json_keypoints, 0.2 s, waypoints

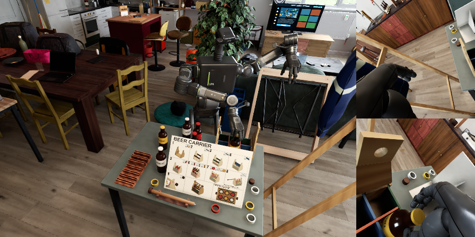R 547 36 172, 1 1 -100, 98 21 1, 38, tips 15 20 124, 23 73 125, 6 73 125, -10 40 62, -21 40 56. L 338 357 459, 0 0 -100, -100 0 0, 96, tips 15 12 123, 24 -105 124, 6 -106 125, -10 -40 66, -21 -39 60. Base. Camera 1476 -379 993, -81 5 -59, 6 100 1
{"right": {"points": [546.3, 35.5, 292.5, 519.0, 30.2, 172.2, 575.5, 42.1, 172.7], "thumb": [15.0, 20.2, 124.0], "index": [23.5, 73.0, 125.4], "middle": [6.4, 72.9, 125.2], "ring": [-9.5, 39.9, 61.8], "little": [-21.4, 39.7, 56.4]}, "left": {"points": [338.0, 356.6, 579.2, 280.0, 356.5, 459.2, 396.0, 356.6, 459.2], "thumb": [15.1, 12.3, 123.0], "index": [23.9, -105.4, 124.4], "middle": [6.1, -106.2, 125.3], "ring": [-9.7, -40.4, 66.4], "little": [-21.3, -38.8, 60.0]}, "base": [0.0, 0.0, 0.000]}

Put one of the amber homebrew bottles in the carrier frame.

{"right": {"points": [548.8, 29.1, 319.4, 521.6, 24.5, 199.2, 577.8, 35.0, 199.7], "thumb": [15.3, 20.8, 124.2], "index": [23.4, 73.6, 125.4], "middle": [6.4, 73.6, 125.2], "ring": [-9.6, 38.9, 63.6], "little": [-21.1, 39.7, 58.5]}, "left": {"points": [337.9, 356.4, 579.3, 280.0, 356.5, 459.3, 396.0, 356.6, 459.4], "thumb": [15.0, 12.0, 123.1], "index": [23.1, -105.7, 124.2], "ring": [-9.6, -40.6, 66.3], "little": [-21.4, -39.5, 59.4]}, "base": [0.2, -0.1, 0.000]}
